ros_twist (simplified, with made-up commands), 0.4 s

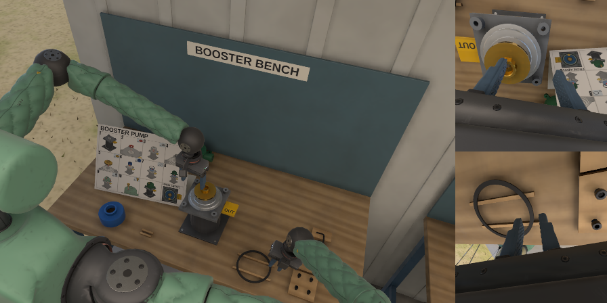R 515 -504 805, 0 26 -97, 0 -97 -26, 24. L 621 -134 1001, 0 0 -100, 16 99 0, 72. Base. Camera -151 -510 1997, 68 22 -70, 34 -94 4

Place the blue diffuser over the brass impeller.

right_twist: {linear: {x: 0.000, y: 0.001, z: 0.000}, angular: {x: 0.00, y: 0.00, z: 0.00}}
right_gripper: {position: 0.024}
left_twist: {linear: {x: -0.060, y: 0.188, z: -0.040}, angular: {x: 0.01, y: 0.01, z: 1.90}}
left_gripper: {position: 0.072}
cmd_vel: {linear: {x: 0.000, y: 0.000}, angular: {z: 0.000}}
